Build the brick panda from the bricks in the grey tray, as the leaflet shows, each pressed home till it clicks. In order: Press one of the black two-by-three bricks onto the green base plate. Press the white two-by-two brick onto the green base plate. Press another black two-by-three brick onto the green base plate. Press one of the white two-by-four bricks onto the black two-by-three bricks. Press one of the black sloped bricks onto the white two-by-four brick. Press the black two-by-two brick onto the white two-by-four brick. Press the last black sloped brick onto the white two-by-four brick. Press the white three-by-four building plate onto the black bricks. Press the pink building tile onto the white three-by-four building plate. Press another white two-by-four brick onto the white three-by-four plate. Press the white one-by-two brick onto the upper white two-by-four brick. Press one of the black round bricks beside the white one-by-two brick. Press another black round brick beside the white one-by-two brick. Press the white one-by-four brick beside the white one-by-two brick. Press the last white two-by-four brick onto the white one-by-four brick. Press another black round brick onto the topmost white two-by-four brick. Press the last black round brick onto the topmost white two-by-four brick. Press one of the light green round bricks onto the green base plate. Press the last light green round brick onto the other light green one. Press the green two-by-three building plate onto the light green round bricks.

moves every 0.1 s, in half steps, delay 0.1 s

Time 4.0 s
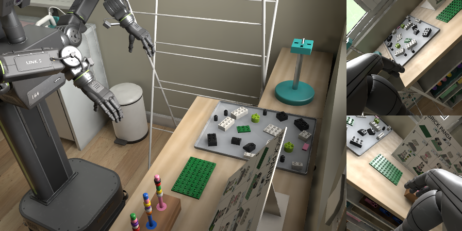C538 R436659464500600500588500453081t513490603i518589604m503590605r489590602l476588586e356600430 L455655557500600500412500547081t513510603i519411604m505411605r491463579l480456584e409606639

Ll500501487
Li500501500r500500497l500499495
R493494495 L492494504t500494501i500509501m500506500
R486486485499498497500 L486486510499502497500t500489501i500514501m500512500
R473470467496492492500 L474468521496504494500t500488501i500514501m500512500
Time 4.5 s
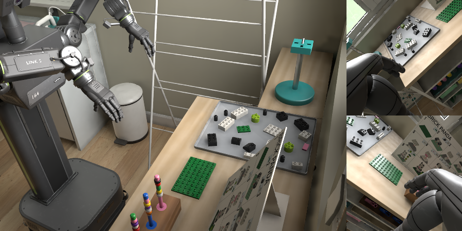C538 R436658464500600500588500453081t513490603i518589604m503590605r489590602l476588586e355600430 L455655557500600500412500547081t513510604i520414605m505412605r491466556l482467551e409606639

R457450447494484487500 L457450532493508489500t500487500i500510500m500512500
R443432427493476483500 L442432543491512484500t500495500i500504500m500505500e439566555
R432420415492472480500 L430420554489514482500t500494500i500502500m500505500
R429416407491470478500 L425414557490516480500t500495500i500501500m500502500
R427414405491468476500e365568463 L426412559490516480500t500486499i500506499m500506499r500500499l501500499
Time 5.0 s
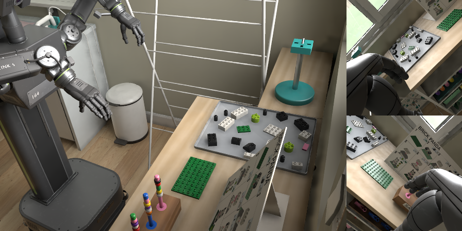C538 R428648453509600497593490464081t513490603i518589604m503590605r489590602l476588586e337604421 L447645564508600494415510552055t513495604i520428606m505426605r491466555l482467550e398616649

R429416405493468477500e376574474 L435422554489516483500t500496500i500502500m500502500r501500500l501500500
R431418406494468475500e391578483 L444432546490512486500t500502500i500499500r500500501
R437426414495472477500 L458450536493510491500r500500501
R445434426496476480500 L470466526496506494500e458516504
R458450443496482486500 L484480516e470502500
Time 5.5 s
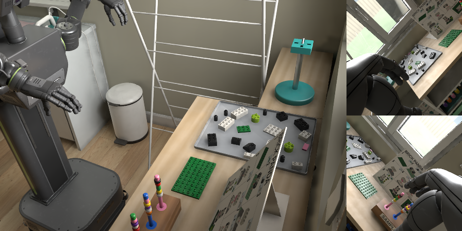C538 R414630433528596497595472487081t513490603i518589604m503590605r489590602l476588586e312619415 L434629574520597485423525559048t513490604i520430605m505430605r492466556l482467550e381627655

R471464462
R482480479 L497496503
R493490491
R498496499500500500500
hold
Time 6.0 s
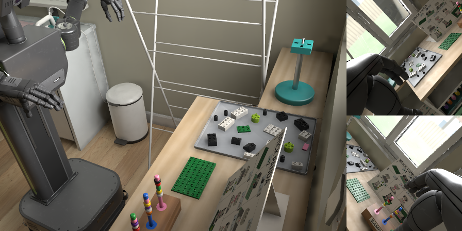C538 R408623424534594498594466495081t513490603i518589604m503590605r489590602l476588586e306625415 L432626576520597484424526560049t513491604i520429605m505430605r492466556l482467550e377627655

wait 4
R497498501
hold
hold
hold
R499500502
R499510502e500508500 L499510502e500510500
R499526502e500524500 L499526502e500526500
R498544499e498542499 L499546502e497544501
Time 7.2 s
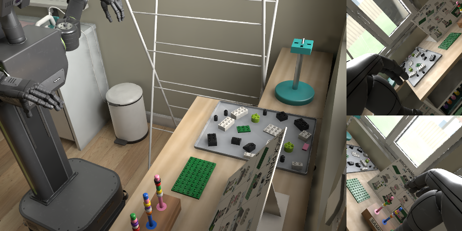C538 R408624424534594498594466495081t513490603i518589604m503590605r489590602l476588586e306625415 L432627576520597484424526560049t513491604i520429605m505430605r492466556l482467550e377628655

R498556499e498552499 L497556501e496552501
R497556501e498552499 L498554499e496552501
R499554502e500552500 L498552499e498550499
R499552502e500552500 L499552502e500552500
R499548502e502550501 L499550502e500550500
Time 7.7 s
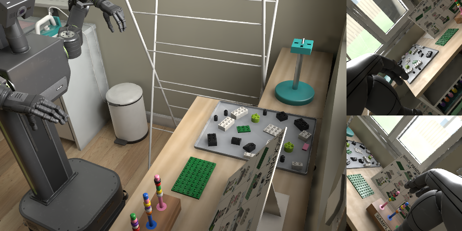C538 R408635424534594498594466495081t513490603i518589604m503590605r489590602l476588586e306635415 L432639575520597484424526560049t513491604i520429605m505430605r492466556l482467550e376638655

R497544501e502548501 L499546502e503550499
R497536501e504544501 L497536501e507544498
L497522501
hold
hold
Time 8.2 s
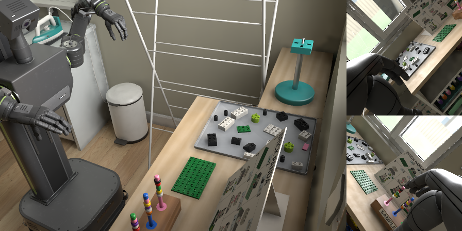C538 R408643424534594498594466495081t513490603i518589604m503590605r489590602l476588586e306645415 L432647576520597484424526560049t513491604i520429605m505430605r492466556l482467550e377648655

hold
hold
hold
B505497501
B514493502
B526488504
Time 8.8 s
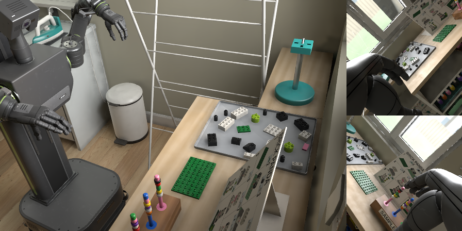C538 R408642424534594498594466495081t513490603i518589604m503590605r489590602l476588586e306645415 L432647575520597484424526560049t513491604i520429605m505430605r492466556l482467550e377648655

B536483506
B545479507
L504500495 B552476508
B558473509
B561471510
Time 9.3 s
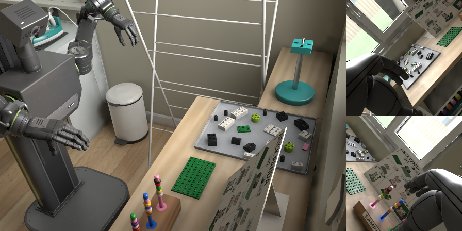C538 R425643406534594499594466497081t513490603i518589604m503590605r489590602l476588586e322645397 L446647558521597484423526558049t513491604i520429605m505430605r492466556l482467550e387648638

B563470510
B562471510
B560472510
B556474509
B551476508
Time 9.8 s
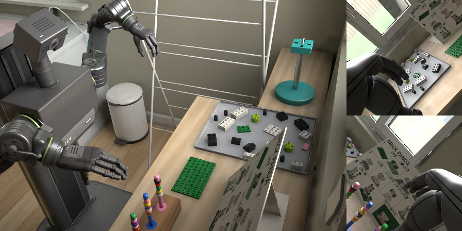C538 R452643381534594500594466500081t513490603i518589604m503590605r489590602l476588586e348645369 L467647533521597485421526555049t513491604i520429605m505430605r492466556l482467550e405648612

B543480507
R497498503 B534484506
B523489504
B513494502
hold
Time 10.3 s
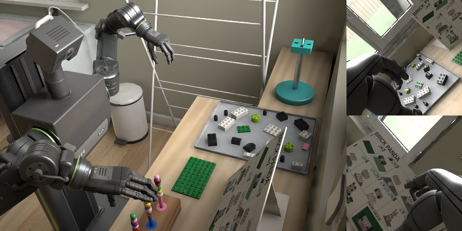C538 R467643367534594501594466502081t513490603i518589604m503590605r489590602l476588586e366645351 L479647520521597486420526554049t513491604i520429605m505430605r492466556l482467550e417648595

hold
hold
hold
hold
hold
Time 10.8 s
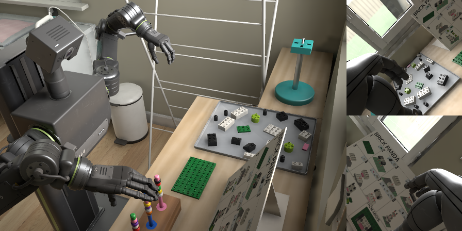C538 R468643367534594501594466502081t513490603i518589604m503590605r489590602l476588586e367645350 L480647520521597486420526553049t513491604i520429605m505430605r492466556l482467550e418648595

hold
hold
L509494499
L525492496501504503500
L553510489502508505500
L579538485506514508500
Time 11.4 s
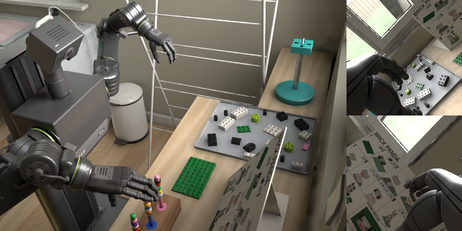C538 R468643367534594501594466502081t513490603i518589604m503590605r489590602l476588586e367645350 L482646520520597486420525554049t513491604i520429605m505430605r492466556l482467550e420647595

L596568480507518509500
L600590480509520510500
L594604480511522510500
L587614482511522510500
L577620485511522510500
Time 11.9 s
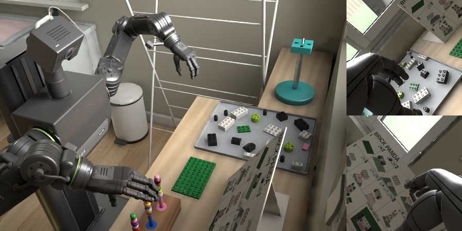C538 R468643367534594501594466502081t513490603i518589604m503590605r489590602l476588586e367645350 L500660516512599489426516565050t513492604i520429605m505430605r492466556l482467550e438647594

L567626485511522510500
L553630489512522508500
L541632491512522508500
L527620495511518506500
L516604497509514505500
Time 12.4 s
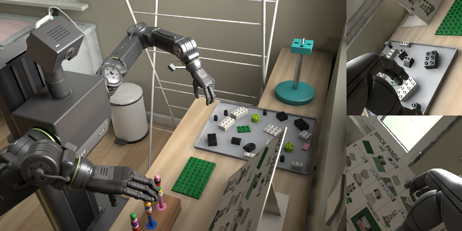C538 R468643367534594501594466502081t513490603i518589604m503590605r489590602l476588586e367645350 L514689513502600497438504578050t513492604i520429605m505430605r492466556l482467550e452654591

L507576498506508502500
L501552498
L500528500
hold
hold
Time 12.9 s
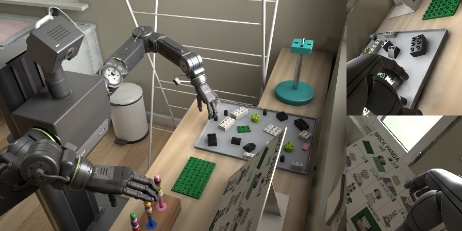C538 R468643367534594501594466502081t513490603i518589604m503590605r489590602l476588586e367645350 L516703512500600500442500581050t513492604i520429605m505430605r492466556l482467550e456657590

L497500501
hold
L497502501
L497514501
L498530499
L498536499
L498534499
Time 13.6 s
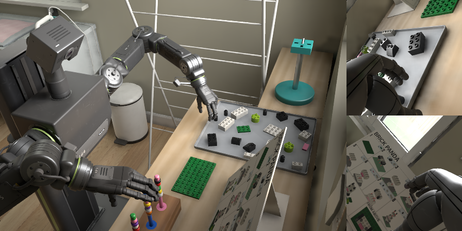C538 R468643367534594501594466502081t513490603i518589604m503590605r489590602l476588586e367645350 L516705513500600500442500581050t513492604i520429605m505430605r492466556l482467550e456657590

L497524501
L497514503
L492506506
L485502507
L475500510
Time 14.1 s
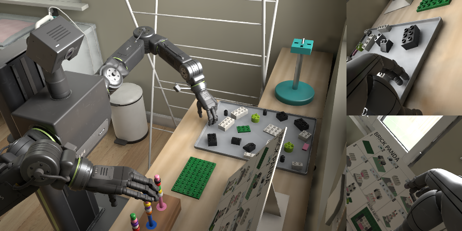C538 R468643367534594501594466502081t513490603i518589604m503590605r489590602l476588586e367645350 L516711513500600500442500581050t513492604i520429605m505430605r492466556l482467550e456657590

L468500514
L462498517
L460498518i501505500
L465500515
L473500512i501506500
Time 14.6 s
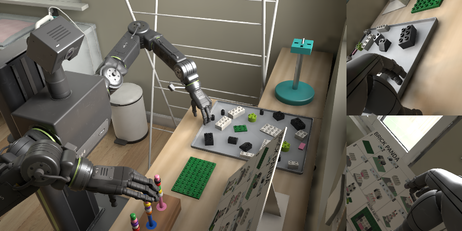C538 R468643367534594501594466502081t513490603i518589604m503590605r489590602l476588586e367645350 L510711515500600500442500581052t513492604i519426605m505429605r492466556l482467550e450651591

L482500509i501506500
L490498505i501506500
L495494502i501507500
L500488500
L503478499i500506500
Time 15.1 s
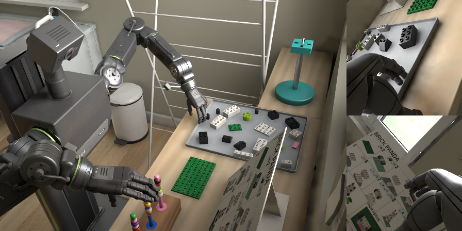C538 R468643367534594501594466502081t513490603i518589604m503590605r489590602l476588586e367645350 L506710517500600500442500581050t513492604i520428605m505430605r492466556l482467550e447648592

L505468498
L506458496i499502500
L508454496i499497500
L505466498i500496500
hold
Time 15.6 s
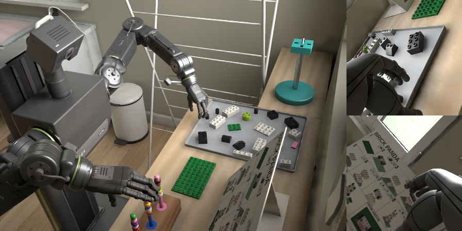C538 R468643367534594501594466502081t513490603i518589604m503590605r489590602l476588586e367645350 L507705517500600500442500581048t513492604i520434605m505430605r492466556l482467550e447648592

Li500498500
L497498501
hold
L500496500
L509490499
L523480495500494500500
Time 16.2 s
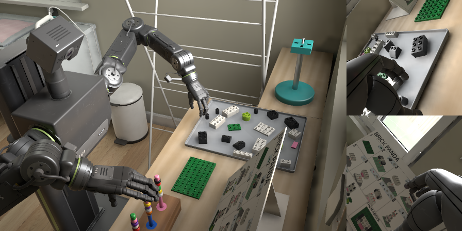C538 R468643367534594501594466502081t513490603i518589604m503590605r489590602l476588586e367645350 L508701516500600500442500581050t513492604i520429605m505430605r492466556l482467550e447648592

L550476490498482499500
L579474485499468497500
L600478480499458497500
L610482477499452497500
L614486478499450497500
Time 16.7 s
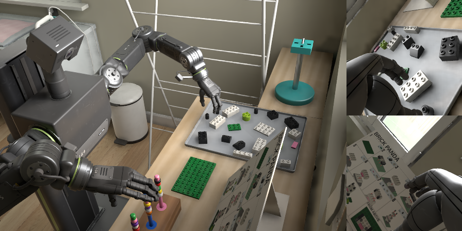C538 R468643367534594501594466502081t513490603i518589604m503590605r489590602l476588586e367645350 L522697514500600499428501570050t513492604i520429605m505430605r492466556l482467550e457657589

L614490478498450495500e593590433
L616492477499450496500e590566425
L614496476499450496500e585538421
L615496474499450496500e578512423
L615498474500450494500e571494423
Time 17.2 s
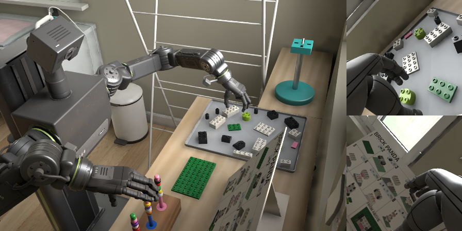C538 R468643367534594501594466502081t513490603i518589604m503590605r489590602l476588586e367645350 L547696509501600498408502540050t513492604i520429605m505430605r492466556l482467550e476674576

L614498476500450494500e568478420
L614502476502450494500e566470413
L614504476502450494500e562464407
L615506479502450494500e560464396
L615508479503450492500e553474383
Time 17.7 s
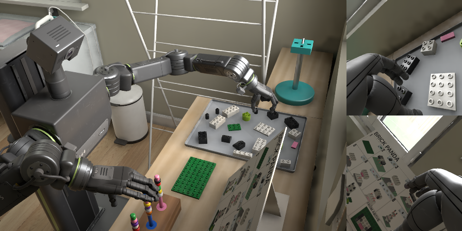C538 R468643367534594501594466502081t513490603i518589604m503590605r489590602l476588586e367645350 L571697503503600499400503504050t513492604i520429605m505430605r492466556l482467550e491670558

L614512478503452492500e549480365
L602520481502458494500
L586526483502466494500
L556530490502478494500
L529530497
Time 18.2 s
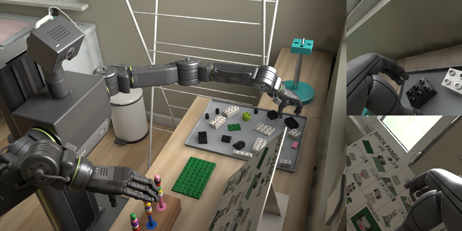C538 R468643367534594501594466502081t513490603i518589604m503590605r489590602l476588586e367645350 L592700499505600501403505476050t513492604i520429605m505430605r492466556l482467550e501666531

L508520501
hold
hold
hold
hold
hold
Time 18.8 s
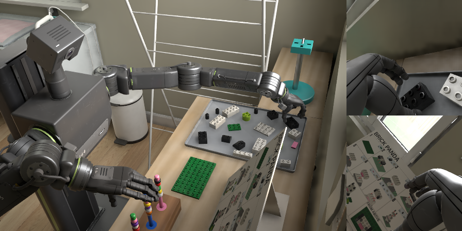C538 R468643367534594501594466502081t513490603i518589604m503590605r489590602l476588586e367645350 L596704499507600502405507471050t513492604i520429605m505430605r492466556l482467550e502667524

L497498503
hold
L497498503
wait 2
L495510502t500495500i500505500m500505500
L494520504
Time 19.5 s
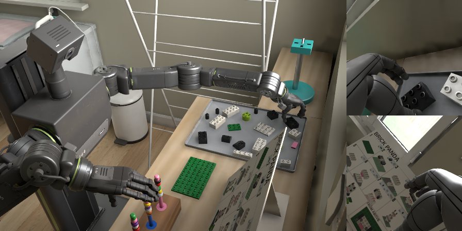C538 R468643367534594501594466502081t513490603i518589604m503590605r489590602l476588586e367645350 L596704499507600502405507471050t513492604i520429605m505430605r492466556l482467550e502667525

L496526505t500495500i500505500m500505500
L497522503t500496500i500505500m500505500
L497514503t500496500i500505500m500505500
L497506501t500496500i500505500m500505500
Lt500496500i500505500m500505500
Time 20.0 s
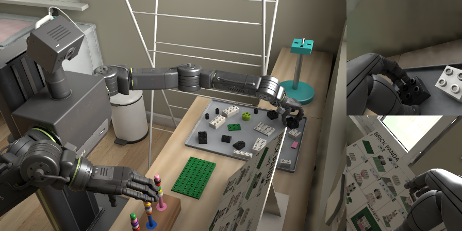C538 R468643367534594501594466502081t513490603i518589604m503590605r489590602l476588586e367645350 L595709499507600502405507471034t513485604i520438605m505438605r492466556l482467550e501669526

Lt500496500i500505500m500505500
Lt500496500i500505500m500505500
L497496501t500496499i500501499m500502499
L497486501t501488498i499504499m500505498r500500498l500500498
L497472501t501480495i499508498m500508497
L497456501t502479494i499510498m500509497r500500497
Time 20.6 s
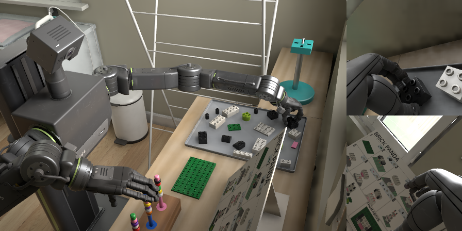C538 R468643367534594501594466502081t513490603i518589604m503590605r489590602l476588586e367645350 L595708499507600502405507471028t513482605i520441605m505442605r492466555l482467549e501669526

L497450501t501479494i499511497m499511496l500500498
L497462501r500500498
L497480501i499512497r500500498l501500498
Lt502479494i499511497m500511496r500500498l501499498
hold
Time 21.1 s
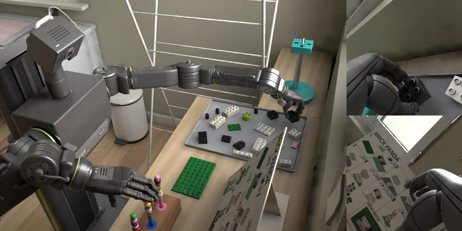C538 R468643367534594501594466502081t513490603i518589604m503590605r489590602l476588586e367645350 L595700499507600502405507471026t513481604i520442605m505442605r492466551l482467546e502666525

Lr500500498l500500498
L496496501
L487490495r500500498l500500498
L475482491500506500500
L462478482500520500500
L447478477499534502500
